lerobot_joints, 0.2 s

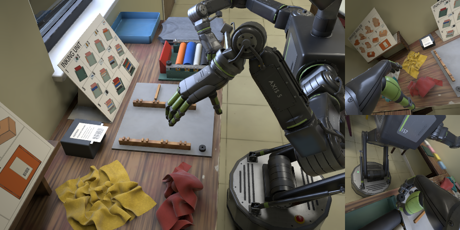R joints 96 47 -90 102 131 -85 -78, 374 -141 93, 2 0 -100, -68 73 -1, 23, tips 15 28 124, 24 66 125, 7 65 125, -10 40 66, -21 39 59. L joints 126 75 -75 97 83 -107 31, 401 448 329, 1 0 -100, -97 -25 -1, 96, tips 15 12 123, 21 -106 124, 4 -106 125, -13 -107 122, -28 -104 102. Torso joints 286. Base. Camera 347 999 829, 14 -72 -67, -99 -15 -5
{"right_j1.pos": 96.4, "right_j2.pos": 47.1, "right_j3.pos": -90.1, "right_j4.pos": 102.2, "right_j5.pos": 130.7, "right_j6.pos": -84.9, "right_j7.pos": -78.4, "right_grip.pos": 24, "right_thumb_x.pos": 14.8, "right_thumb_y.pos": 27.8, "right_thumb_z.pos": 123.9, "right_index_x.pos": 24.2, "right_index_y.pos": 66.1, "right_index_z.pos": 124.9, "right_middle_x.pos": 6.5, "right_middle_y.pos": 65.3, "right_middle_z.pos": 124.9, "right_ring_x.pos": -9.9, "right_ring_y.pos": 40.3, "right_ring_z.pos": 65.8, "right_little_x.pos": -21.5, "right_little_y.pos": 39.2, "right_little_z.pos": 59.4, "left_j1.pos": 125.6, "left_j2.pos": 75.3, "left_j3.pos": -74.9, "left_j4.pos": 97.0, "left_j5.pos": 82.8, "left_j6.pos": -107.2, "left_j7.pos": 31.1, "left_grip.pos": 100, "left_thumb_x.pos": 15.0, "left_thumb_y.pos": 12.0, "left_thumb_z.pos": 123.1, "left_index_x.pos": 21.1, "left_index_y.pos": -105.6, "left_index_z.pos": 124.2, "left_middle_x.pos": 4.0, "left_middle_y.pos": -106.2, "left_middle_z.pos": 125.3, "left_ring_x.pos": -12.5, "left_ring_y.pos": -106.9, "left_ring_z.pos": 121.5, "left_little_x.pos": -28.1, "left_little_y.pos": -104.4, "left_little_z.pos": 102.2, "t1.pos": 285.6, "forward.pos": 0.0, "left.pos": 0.0, "turn_left.pos": 0.0}

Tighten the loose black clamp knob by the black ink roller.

{"right_j1.pos": 98.6, "right_j2.pos": 52.5, "right_j3.pos": -92.3, "right_j4.pos": 107.9, "right_j5.pos": 128.6, "right_j6.pos": -74.9, "right_j7.pos": -64.9, "right_grip.pos": 18, "right_thumb_x.pos": 14.8, "right_thumb_y.pos": 29.6, "right_thumb_z.pos": 123.9, "right_index_x.pos": 24.2, "right_index_y.pos": 63.1, "right_index_z.pos": 124.9, "right_middle_x.pos": 6.5, "right_middle_y.pos": 62.2, "right_middle_z.pos": 124.9, "right_ring_x.pos": -9.9, "right_ring_y.pos": 40.1, "right_ring_z.pos": 65.1, "right_little_x.pos": -21.3, "right_little_y.pos": 39.2, "right_little_z.pos": 59.5, "left_j1.pos": 125.6, "left_j2.pos": 75.2, "left_j3.pos": -74.9, "left_j4.pos": 97.0, "left_j5.pos": 82.9, "left_j6.pos": -107.3, "left_j7.pos": 31.1, "left_grip.pos": 100, "left_thumb_x.pos": 15.0, "left_thumb_y.pos": 12.0, "left_thumb_z.pos": 123.1, "left_index_x.pos": 21.1, "left_index_y.pos": -105.6, "left_index_z.pos": 124.2, "left_middle_x.pos": 4.0, "left_middle_y.pos": -106.2, "left_middle_z.pos": 125.3, "left_ring_x.pos": -12.5, "left_ring_y.pos": -106.9, "left_ring_z.pos": 121.5, "left_little_x.pos": -28.1, "left_little_y.pos": -104.4, "left_little_z.pos": 102.2, "t1.pos": 285.2, "forward.pos": 0.0, "left.pos": 0.0, "turn_left.pos": 0.0}
